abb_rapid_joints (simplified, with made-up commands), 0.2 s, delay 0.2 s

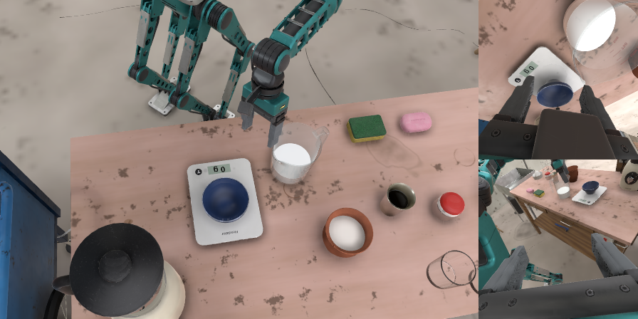R joints 53 40 -19 118 -64 85 -19, 357 -88 358, -9 89 -45, 99 5 -9, 94. L joints 55 98 -55 99 -95 74 -5, 384 566 176, 26 15 -95, 13 97 19, 71. Torso joints 166. Camera 837 778 1065, -37 -21 -90, -58 82 4
T_ROB_R: MoveAbsJ [53.1,40.1,-18.7,117.9,-64.3,85.4,-18.8], v10, fine, tool0;
T_ROB_R: g_MoveTo 94.0;
T_ROB_L: MoveAbsJ [54.7,98.2,-55.3,99.4,-95.0,74.2,-5.1], v10, fine, tool0;
T_ROB_L: g_MoveTo 70.8;
Set_torso [166.1];

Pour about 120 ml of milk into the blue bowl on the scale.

T_ROB_R: MoveAbsJ [52.9,40.2,-18.7,117.9,-64.3,85.3,-18.9], v10, fine, tool0;
T_ROB_L: MoveAbsJ [56.7,112.9,-64.4,100.8,-90.4,66.7,-25.1], v300, fine, tool0;
